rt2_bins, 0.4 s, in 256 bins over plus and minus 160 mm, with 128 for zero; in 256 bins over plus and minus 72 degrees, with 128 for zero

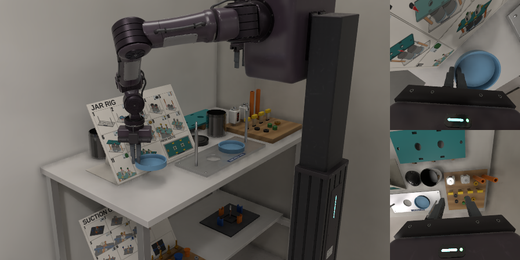R 482 -387 289, 0 0 -100, 0 -100 0, 50. L 424 319 63, 1 0 -100, -76 -65 -1, 6. Base. Camera -617 1228 653, 61 -72 -33, -76 -65 0

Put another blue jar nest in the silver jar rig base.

0 128 128 128 128 128 128 139 148 60 158 128 128 128 255 128 128 128
